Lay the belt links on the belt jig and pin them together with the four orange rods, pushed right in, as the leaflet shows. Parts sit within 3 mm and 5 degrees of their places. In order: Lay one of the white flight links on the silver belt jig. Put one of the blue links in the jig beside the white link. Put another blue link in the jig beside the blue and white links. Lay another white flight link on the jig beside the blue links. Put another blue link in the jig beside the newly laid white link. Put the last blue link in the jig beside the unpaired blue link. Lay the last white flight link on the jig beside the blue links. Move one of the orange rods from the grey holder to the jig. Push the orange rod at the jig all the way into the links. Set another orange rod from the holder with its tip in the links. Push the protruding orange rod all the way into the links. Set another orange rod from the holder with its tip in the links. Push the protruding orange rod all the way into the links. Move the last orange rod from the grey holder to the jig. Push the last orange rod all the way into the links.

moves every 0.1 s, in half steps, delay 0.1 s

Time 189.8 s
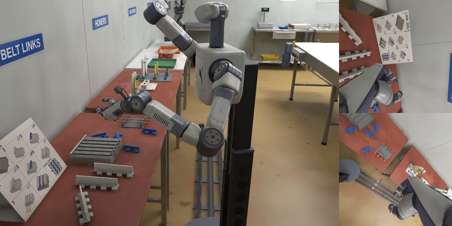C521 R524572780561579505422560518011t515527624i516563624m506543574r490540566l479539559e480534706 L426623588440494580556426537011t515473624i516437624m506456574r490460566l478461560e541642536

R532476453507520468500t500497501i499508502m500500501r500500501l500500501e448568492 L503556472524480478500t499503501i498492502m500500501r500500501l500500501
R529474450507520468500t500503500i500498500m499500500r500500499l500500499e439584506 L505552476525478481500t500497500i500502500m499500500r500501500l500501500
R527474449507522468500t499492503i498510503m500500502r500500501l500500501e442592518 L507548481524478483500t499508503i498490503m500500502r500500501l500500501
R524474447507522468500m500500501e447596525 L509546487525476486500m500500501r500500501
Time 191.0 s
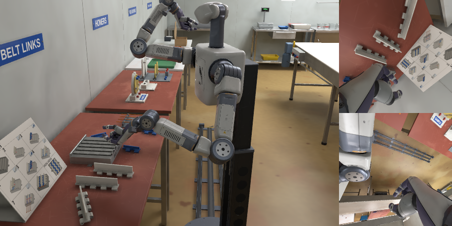C521 R538553740594519473497586552009t515529625i515564625m506544575r490540566l478539559e457586715 L431650578406488531511401498010t515471625i515436625m506456575r490460566l479461560e554660550

R494480430505522467500 L511520514527478486500
R490482430507522468500 L510518516528478485500
R485482430506522470500 L510516516528480485500
R483484431504522469500 L509516518530480484500
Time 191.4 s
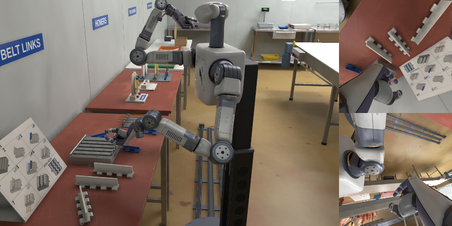C521 R536548724591499459525581553009t515529625i515564625m506544575r490540566l478539559e457599715 L433655580401495514502402479010t515471625i515436625m506456575r490460566l479461560e554666559

R481486430505522467500 L507518517530482484500
R476488430505522467500e510560498 L505518518529484483500
R472490430504520469500 L502516519529484483500
R469494431504520469500 L500516518529484481500
